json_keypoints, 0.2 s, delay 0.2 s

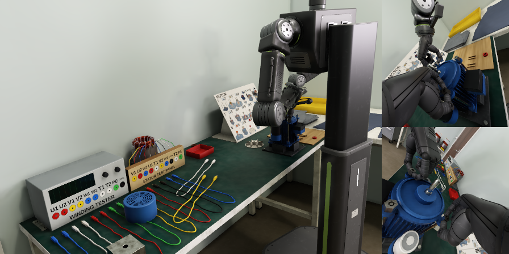R 315 -83 167, 2 10 -99, 22 97 10, 3, tips 15 28 90, 15 50 91, 6 36 59, -8 34 53, -18 33 48. L 200 -10 167, 9 -5 -100, -84 53 -10, 3, tips 15 -27 89, 16 -49 91, 5 -37 59, -8 -34 53, -18 -33 48. Base. Camera -779 1151 627, 81 -50 -29, -55 -83 -8
{"right": {"points": [312.1, -95.3, 286.8, 312.3, -94.0, 166.2, 317.2, -72.1, 168.6], "thumb": [14.5, 27.9, 89.5], "index": [15.2, 49.7, 91.0], "middle": [5.6, 36.3, 59.4], "ring": [-8.1, 33.8, 53.2], "little": [-17.7, 33.1, 48.3]}, "left": {"points": [189.6, -3.7, 286.3, 190.2, -3.7, 165.7, 209.6, -15.9, 168.0], "thumb": [14.8, -27.3, 89.3], "index": [15.6, -49.0, 91.1], "middle": [5.3, -37.0, 59.3], "ring": [-8.3, -33.9, 53.0], "little": [-17.8, -32.7, 48.1]}, "base": [0.0, 0.0, 0.000]}

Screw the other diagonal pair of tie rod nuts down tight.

{"right": {"points": [308.4, -93.9, 287.1, 309.8, -92.0, 166.7, 320.0, -74.8, 168.7], "thumb": [15.6, 38.9, 84.5], "index": [17.3, 38.9, 85.9], "middle": [5.6, 36.4, 55.0], "ring": [-8.1, 33.8, 51.1], "little": [-17.5, 33.8, 45.3]}, "left": {"points": [198.3, -1.5, 286.6, 199.1, -3.2, 166.2, 201.3, -23.0, 168.1], "thumb": [15.9, -37.8, 85.4], "index": [17.6, -37.4, 85.1], "middle": [5.3, -37.0, 55.8], "ring": [-8.2, -33.8, 50.1], "little": [-17.3, -32.8, 45.0]}, "base": [0.0, -0.2, -0.001]}
